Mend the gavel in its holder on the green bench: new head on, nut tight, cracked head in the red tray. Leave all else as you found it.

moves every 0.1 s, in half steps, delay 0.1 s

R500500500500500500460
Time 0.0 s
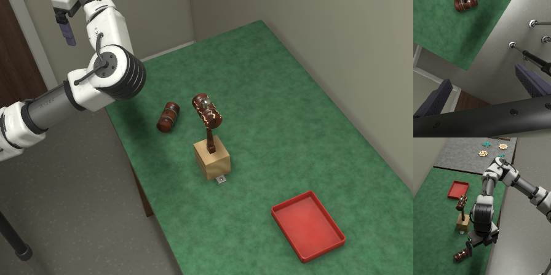C550 R401714521499600503465502406110e438678440

R510500493500506500460
R527502481500514500460
R552504465500526500500
R575506449499536502500
R590506438499544502467
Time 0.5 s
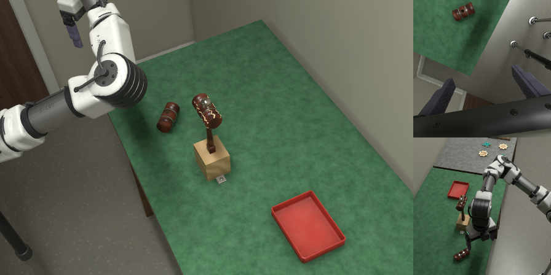C550 R408714517499600503454502411092e439678435

R597506433497546500500
R598504432497548500500e494502412
R600506433497548500500
R600506433498548499500
R597506433498548499500
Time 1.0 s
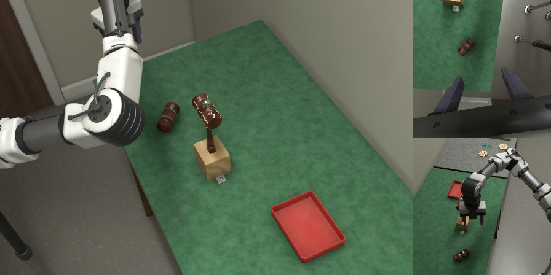C550 R432716500499600502422500437066e439680413

R597506433498550499500
R598506434497548500500
R600506433497548500500e484498452
R600506433498548499500
R597508433500548497500
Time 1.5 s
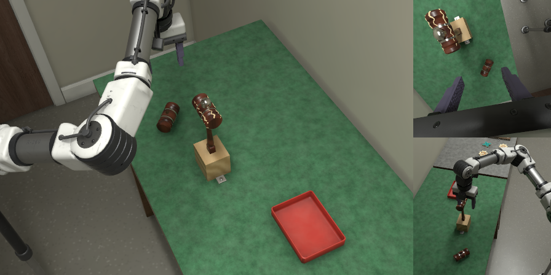C550 R457717483499600501403499475066e436682399

R594516436498546499500
R577526449498538499500
R552538465498526499500
R525534484e499510489
R509518495500504500500
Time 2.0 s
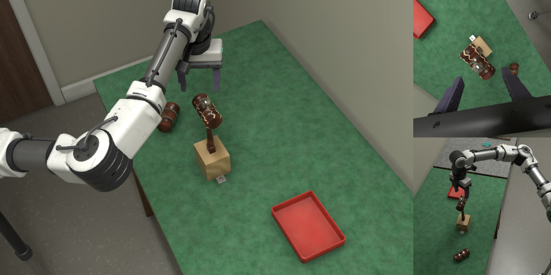C550 R476724470500600500400500507066e434685392

hold
hold
R500502500500500500470
R502516501
R503532502
R505542504500500497500
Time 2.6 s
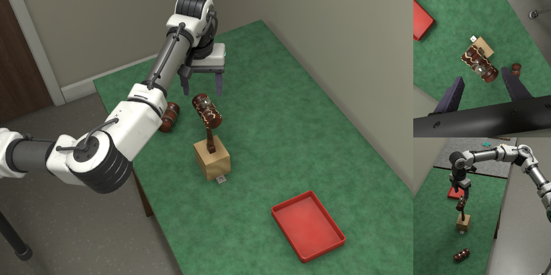C550 R477726470499600500400499508059e434685392

R505540504
R504534501
R502528501
R500518500
hold
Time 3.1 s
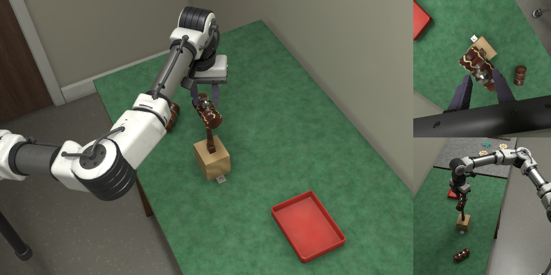C550 R478735470501600500400501508036e435690391

hold
R500500500500500500464
hold
hold
hold
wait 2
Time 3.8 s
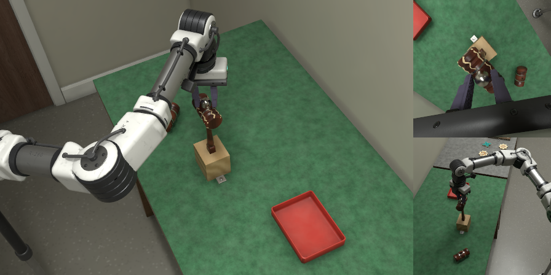C550 R477736470501600500400501508024e436691391

hold
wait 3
R500498500500452500500e502504501
R500498500499404502500
R500498500499378502500e505514504
R500498500500378500500
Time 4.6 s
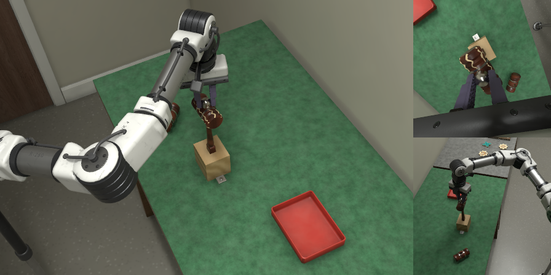C550 R477736470501600500403501477023e436692391

R500498500502376501500e500502500
R500498500499376502500e497488500
R500498500499376502500e499490502
R498500499500376500500
R498500499500376500500e503510502
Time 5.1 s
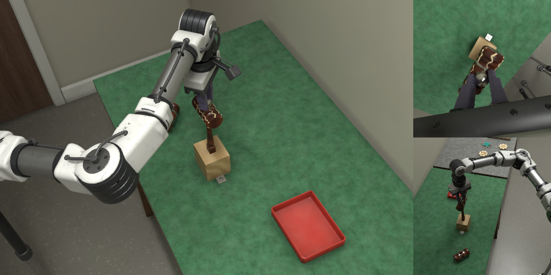C550 R478736471500600500474500403023e436693391

R500498500499378502500e496486499
R500498500499378502500e498484503
R500498500500376500500
R500500500500376500500e504518501
R500500500500376500500e499490502
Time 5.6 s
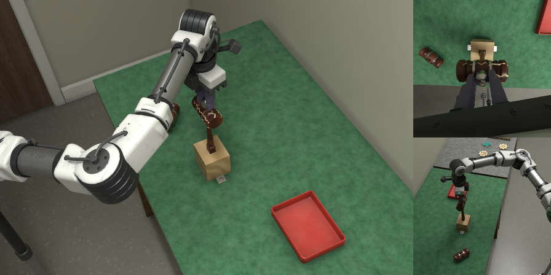C550 R477736470500600500572500431023e436693391

R500498500500376500500e496482499
R500498500500376500500
R500500500500376500500e503514500
R500500500500376500500e502504501
R500498500500378500500e497486500
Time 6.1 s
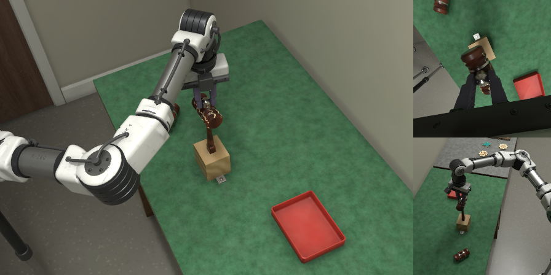C550 R478736470500600500595500531023e436694391

R500498500500378500500e499490502
R500498500500376500500
R500498500500376500500e503514500
R500500500500376500500e497488500
R500500500500376500500e496484499
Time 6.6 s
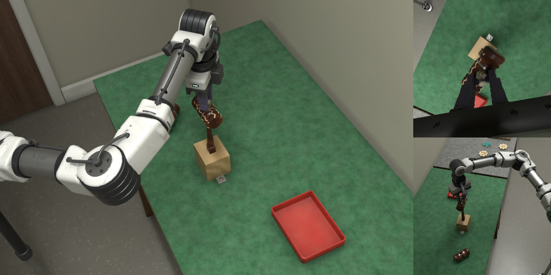C550 R478736470500600500519500598023e437695391

R500498500500376500500e500500500
R500498500500384500510
R500500500500424500507
R500500500500468500500e500502500
hold
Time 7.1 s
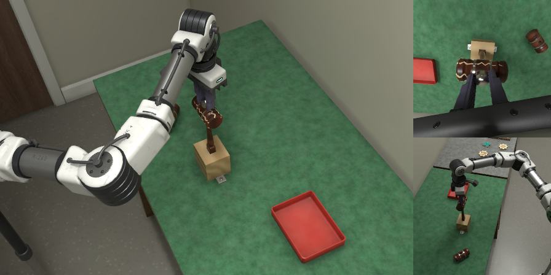C550 R478736470500600500430500572023e437695391

hold
hold
hold
hold
R500500500500548500500
R500500500500596500500e497484500
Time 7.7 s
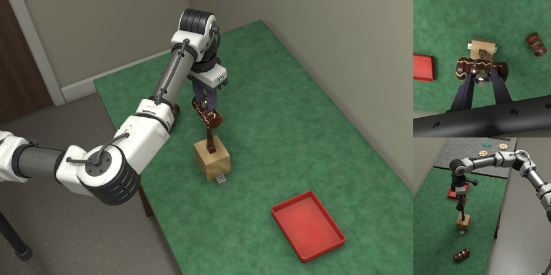C550 R478736470500600500430500571030e437694391

R500500500500622500500
R500498500500624500500e494478498
R498500499500624500500
R500500500500624500500e493474500
R500500500500622500500
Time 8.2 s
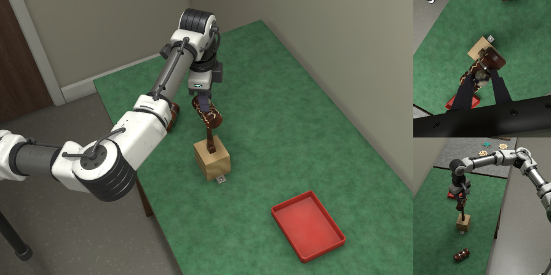C550 R477736470500600500526500597030e436690391

R500498500500624500500e492472501
R500500500500624500500
R500500500500624500500e492470504
R500500500500622500500
R500498500500622500500e490468503
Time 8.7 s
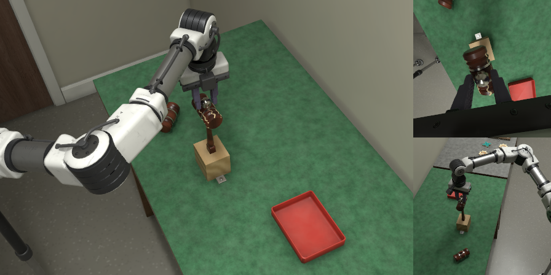C550 R478736470500600500597500523030e434684391

R500500500500624500500e499494502
R500500500500624500500
R500502500500624500500e502506501
R500500500500622500500e502504501
R499500502500622500500
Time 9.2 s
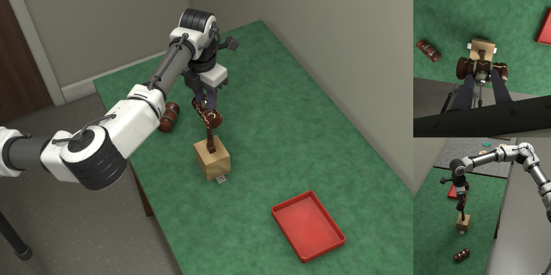C550 R478736470500600500567500425030e433681391

R500500500500624500500e500498500
R500500500500624500500e500500500
R500500500500624500500
R500500500500624500500e502502501
R500498500500624500500
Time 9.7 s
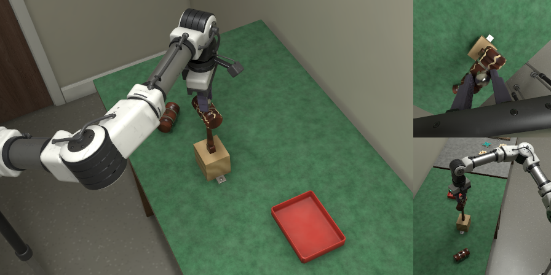C550 R478736470500600500466500406030e433681391

R500500500500622500500e500498500
R500500500498622499500e501506498
R500502500500624500500
R500502500500616500470
R500498500500576500500
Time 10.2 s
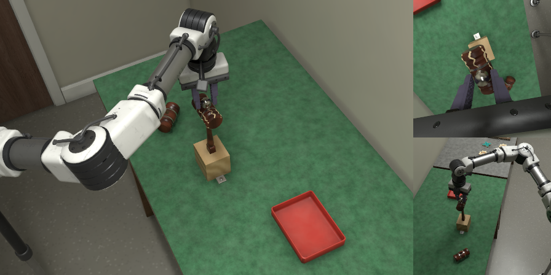C550 R478736470500600500401500484030e433682391

R498498499500532500500
R500500500
hold
hold
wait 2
R500500500500452500500e502508497
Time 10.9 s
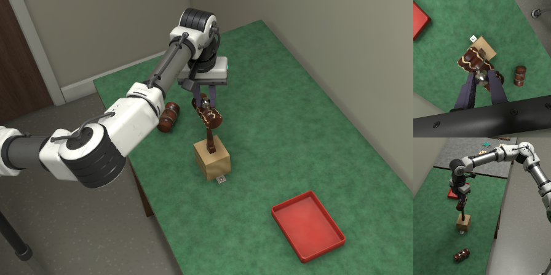C550 R477736470500600500400500508023e432680391

R500500500500404500500
R500500500500378500500e508526496
R500500500500378500500
R500500500500376500500e507526498
R500500500500376500500
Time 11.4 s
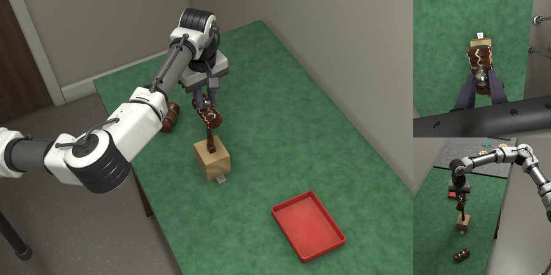C550 R477736470500600500421500439023e434685391

R500500500502376501500e505524496
R500500500502376501500
R500500500502376501500e506520499
R500500500500376500500
R502500501500376500500e504518501
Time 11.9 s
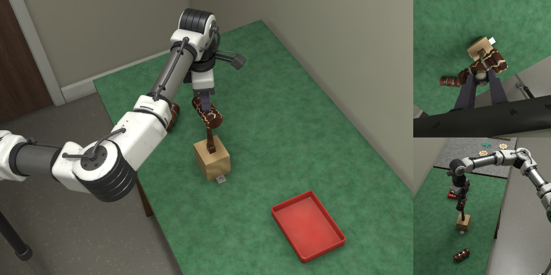C550 R477735470500600500516500401023e436691391

R502500501500378500500
R500500500500378500500e498496499
R500500500500376500500e495486496
R500500500500376500500e497492498
R500500500500376500500
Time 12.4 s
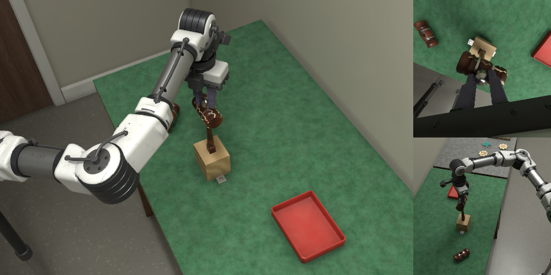C550 R477735470501600500594499467023e436692391

R500500500499376502500e502504501
R500500500499376502500e497486500
R500500500499376502500e499490502
R500500500499376502500e502508501
R500500500499378502500e503512502
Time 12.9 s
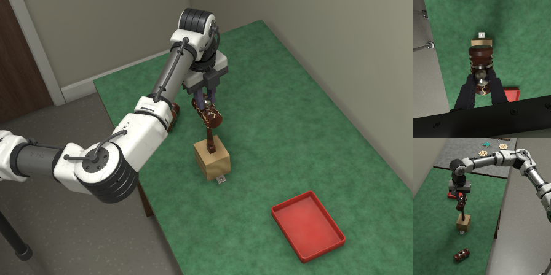C550 R478735470501600500574499568023e436692391

R498500499499378502500e497492498
R498500499499376502500e497490498
R498500499499376502500e500500500
R500500500499376502500
R500500500499384502510e505516504
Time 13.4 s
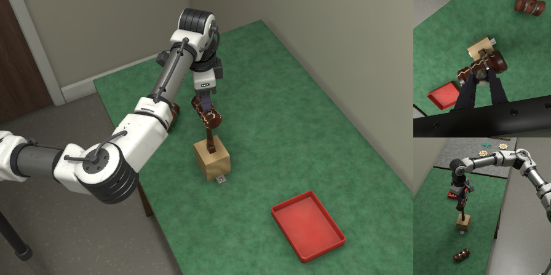C550 R477735470501600500476500597023e436693391

R500500500500424500508
R500500500500468500500
hold
hold
hold
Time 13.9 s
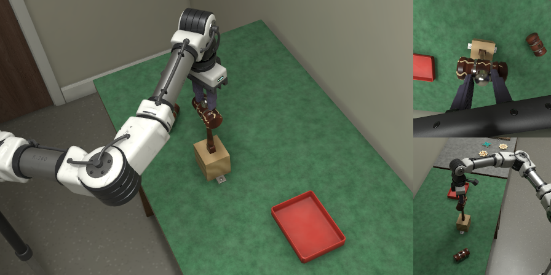C550 R478735470500600500428500570031e437695391

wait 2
R500500500500548500500
R500500500500596500500e497484500
R500500500500622500500
R500500500500624500500e494476498
R500500500500624500500
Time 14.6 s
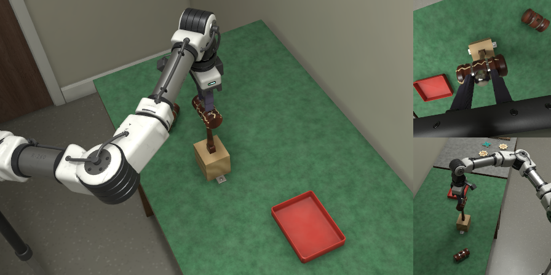C550 R478735470500600500473500596031e436693391

R500500500500624500500e494476501
R500500500500622500500
R500500500498622499500e491474498
R500500500500624500500
R500500500500624500500e490470500
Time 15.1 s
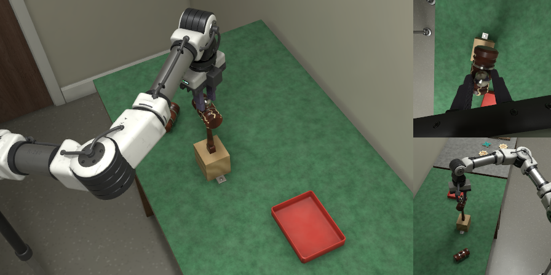C550 R477735471500600500571500570031e435688391

R500500500500624500500
R500500500498624499500e490468503
R500500500500624500500
R500500500500622500500e498496499
R500500500500622500500
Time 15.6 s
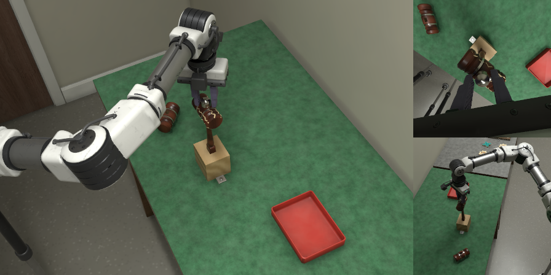C550 R477735470500600500595500470031e433681391

R500500500500624500500
R500498500500624500500e500502500
R498500499500624500500
R500502500500622500500e500502500
R500500500500624500500e500500500
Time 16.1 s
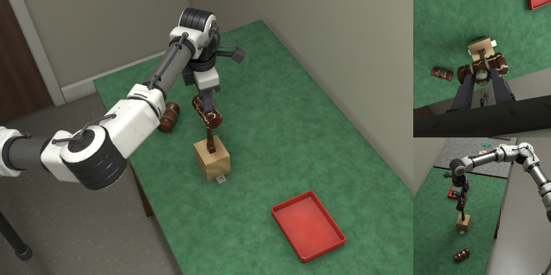C550 R477736470500600500519500402031e433681391

R499500502500624500500
R500500500500624500500e501504498
R500500500498622499500
R500500500500622500500
R500498500501624498500
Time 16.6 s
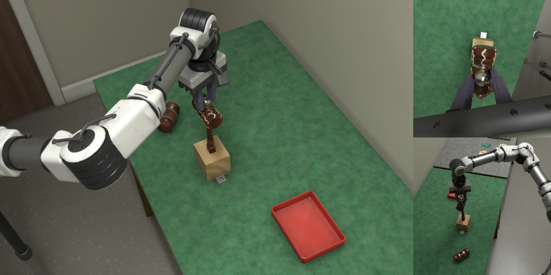C550 R477736470500600500423500436031e433681391

R500500500500616500469
R500500500500576500500
R500500500500532500500
hold
hold
